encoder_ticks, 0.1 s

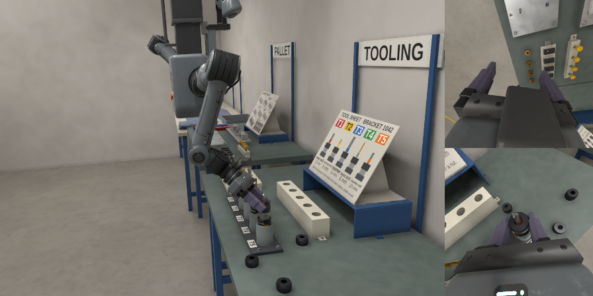R joints -10 106 -99 123 71 -31 -84, 153 -616 968, 62 -44 -65, -58 -82 0, 41. L joints 45 143 -75 131 -56 16 154, 100 581 1108, 0 0 -100, 91 -41 0, 94. Torso joints 509. Base. Camera -149 -1667 1446, 16 96 -25, 98 -18 -5
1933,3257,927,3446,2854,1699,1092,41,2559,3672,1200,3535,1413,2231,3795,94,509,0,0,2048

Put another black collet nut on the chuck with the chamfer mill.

1934,3250,927,3440,2855,1697,1091,1,2559,3672,1200,3535,1413,2231,3795,94,509,0,0,2048
